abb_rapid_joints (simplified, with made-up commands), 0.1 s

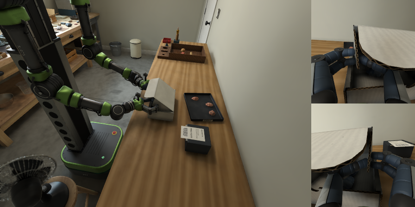R joints -7 -7 78 113 -46 -31, 593 -83 914, 99 15 4, 15 -99 0, 1, tips 0 5 125, 12 24 130, -12 22 130. L joints -7 -8 79 114 -44 -31, 589 85 916, 99 -12 4, -12 -99 0, 2, tips 0 -4 126, 12 -24 130, -12 -22 130. Torso joints 688. Base. Camera 651 -719 1476, -9 75 -66, 99 16 5
T_ROB_R: MoveAbsJ [-6.8,-6.8,77.6,112.7,-46.1,-30.9], v10, fine, tool0;
T_ROB_R: g_MoveTo 0.9;
T_ROB_R: Set_thumb [0.0,4.7,124.7];
T_ROB_R: Set_index [11.5,23.7,130.4];
T_ROB_R: Set_middle [-11.5,21.6,130.0];
T_ROB_L: MoveAbsJ [-7.4,-7.8,79.0,113.6,-44.1,-31.1], v10, fine, tool0;
T_ROB_L: g_MoveTo 2.1;
T_ROB_L: Set_thumb [0.0,-3.8,125.6];
T_ROB_L: Set_index [11.5,-24.2,130.1];
T_ROB_L: Set_middle [-11.5,-21.9,130.0];
Set_torso [688.2];
Set_base [0.0,0.0,0.0];

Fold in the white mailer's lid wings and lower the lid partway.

T_ROB_R: MoveAbsJ [-6.8,-6.6,77.3,112.3,-46.3,-30.5], v20, fine, tool0;
T_ROB_R: g_MoveTo 0.0;
T_ROB_R: Set_thumb [0.0,8.7,121.4];
T_ROB_R: Set_index [11.5,17.0,128.5];
T_ROB_R: Set_middle [-11.5,14.6,127.6];
T_ROB_L: MoveAbsJ [-7.4,-7.7,78.9,113.1,-44.1,-30.6], v20, fine, tool0;
T_ROB_L: g_MoveTo 7.8;
T_ROB_L: Set_thumb [0.0,0.2,125.6];
T_ROB_L: Set_index [11.5,-27.2,130.1];
T_ROB_L: Set_middle [-11.5,-25.9,130.0];
